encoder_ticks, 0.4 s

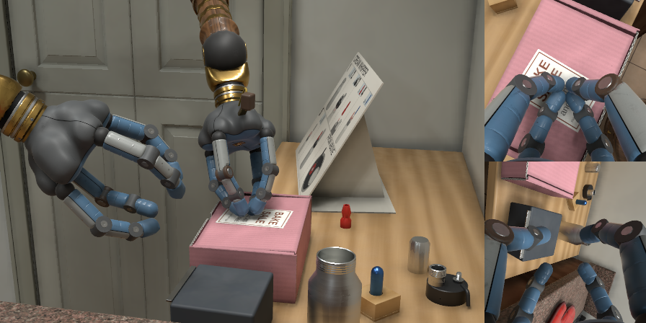R joints 87 65 -120 128 15 -39 93, 641 -262 193, 76 30 -58, 64 -51 57, 60, tips 0 -40 179, 40 0 179, 0 40 179, -40 0 179. L joints 36 73 -113 96 64 -35 143, 705 -24 96, 26 -51 -82, -36 -84 40, 6, tips 0 15 179, 16 1 179, 2 -10 177, -12 2 177. Torso joints 455. Base. Camera 934 -1014 494, -22 93 -30, 97 23 0
3038,2789,681,3504,2218,1600,3101,60,0,-40,179,40,0,179,0,40,179,-40,0,179,2458,2876,761,3141,2779,1648,3673,6,0,15,179,16,1,179,2,-10,177,-12,2,177,455,0,0,2048

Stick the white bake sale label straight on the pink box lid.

3039,2790,682,3506,2218,1599,3101,61,0,-40,179,40,0,179,0,40,179,-39,0,179,2472,2889,765,3185,2758,1629,3708,11,0,15,179,15,0,179,0,-15,179,-16,0,179,454,0,0,2048
